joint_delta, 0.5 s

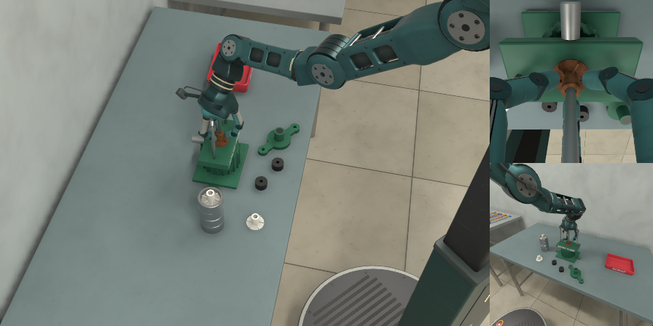R joints -18 38 37 42 -75 86, 527 220 133, 0 0 -100, 19 -98 0, 27, tips 0 -22 152, 19 11 152, -19 11 152. Torso joints 834. Base. Camera -356 781 1363, 49 -36 -79, -59 -81 0

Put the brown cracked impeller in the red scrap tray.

R500505479504512488493t500504501i499499500m500500500 B500500500
